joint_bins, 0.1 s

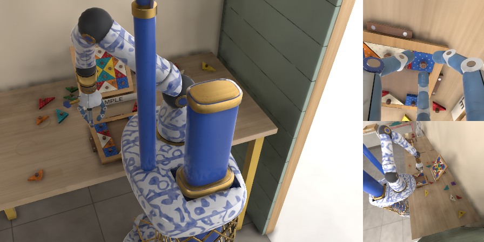R joints -80 40 -44 126 55 34 13, 325 249 70, -1 1 -100, 95 -31 -1, 32, tips 0 -24 147, 20 12 146, -21 12 146. Torso joints 578. Base. Camera -854 411 1107, 68 -31 -67, -39 -92 4

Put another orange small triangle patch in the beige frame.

128 139 124 109 127 140 147 57 128 128 128 128 128 128 128 128 128 128 128 128 128
